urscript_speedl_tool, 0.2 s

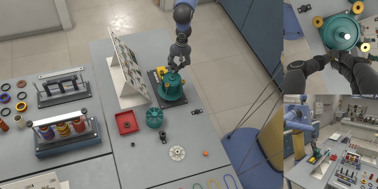R 199 1155 963, 0 100 0, -100 0 10, 0, tips 0 -12 174, 15 6 176, -15 11 178. Base. Camera 1357, 0 83 56, 100 0 0

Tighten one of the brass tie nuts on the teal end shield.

speedl(in_tool([0.000, -0.001, -0.005, 0.02, 0.00, -0.76]), a=5)
rq_move(244)
set_thumb([0.000, -0.050, 0.015])
set_index([0.000, 0.056, 0.015])
set_middle([0.000, 0.055, 0.015])
set_base([0.000, 0.000, 0.00])
